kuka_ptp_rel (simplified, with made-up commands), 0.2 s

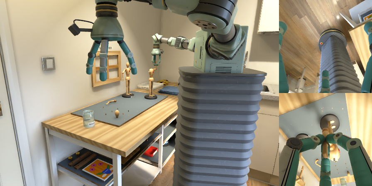R joints 106 79 -94 44 -141 125 -7, 341 -758 324, 0 -1 -100, -30 95 0, 5, tips 0 -10 145, 9 4 145, -10 6 145. L joints 120 67 -104 88 -127 132 -52, 456 472 406, -1 1 -100, 91 -42 -1, 142, tips 0 82 147, 71 -41 147, -71 -41 147. Torso joints 485. Base. Camera 310 989 475, 10 -96 -24, -99 -11 0

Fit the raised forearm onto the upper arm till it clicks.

R: PTP_REL {A1 0.31, A2 0.30, A3 0.00, A4 0.59, A5 -0.36, A6 0.37, A7 0.03}
R: GRIP(40.9)
L: PTP_REL {A1 0.08, A2 0.16, A3 0.00, A4 0.19, A5 -0.03, A6 0.04, A7 0.02}
